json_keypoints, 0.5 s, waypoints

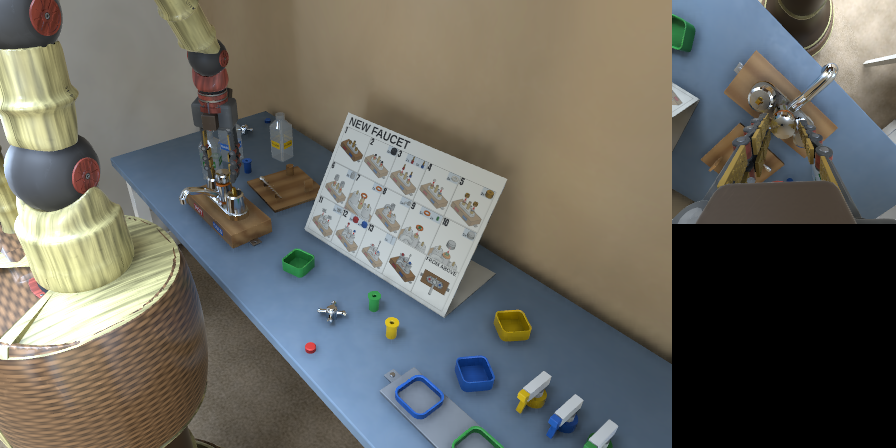R 425 236 136, -1 0 -100, -68 74 1, 44. Base. Camera -101 -818 809, 52 62 -59, 77 -64 0
{"arm": {"points": [426.9, 236.4, 255.7, 447.1, 212.7, 135.5, 403.8, 259.8, 136.0]}, "base": [0.0, 0.0, 0.000]}

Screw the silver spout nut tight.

{"arm": {"points": [425.4, 234.9, 256.8, 455.5, 227.7, 136.5, 393.1, 242.0, 137.0]}, "base": [0.0, -0.1, 0.000]}
